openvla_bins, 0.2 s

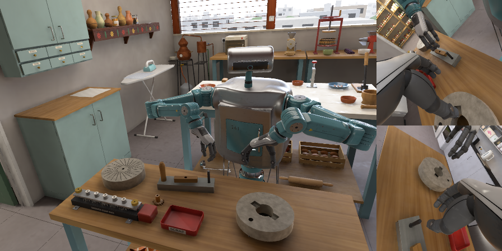R 88 137 1119, 7 91 40, 53 30 -79, 30, tips 15 24 125, 21 69 125, 4 69 125. L 274 143 956, 7 91 40, 88 13 -45, 82, tips 15 2 125, 21 -96 125, 4 -96 125. Base. Camera 756, -7 -91 -40

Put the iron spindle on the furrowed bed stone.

129 142 133 128 128 128 78 128 128 128 128 128 128 128 128 128 128 128 128 128 128 128 220 128 128 128 128 128 128 128 128 128 128 128 128
